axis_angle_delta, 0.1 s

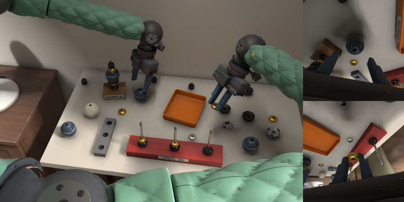R 674 -411 152, -35 35 -87, -70 -71 0, 25. L 777 -116 87, -20 16 -97, -63 -78 0, 70. Base. Camera -78 -430 913, 67 21 -71, 28 -96 -2

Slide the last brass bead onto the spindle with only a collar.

right position: -3.8 -0.6 1.5; rotation: 0.01 0.00 1.00 9.5; gripper: 1.5
left position: 0.0 0.0 0.0; rotation: 0.49 -0.57 -0.66 0.2
base: 0.0 0.0 0.0
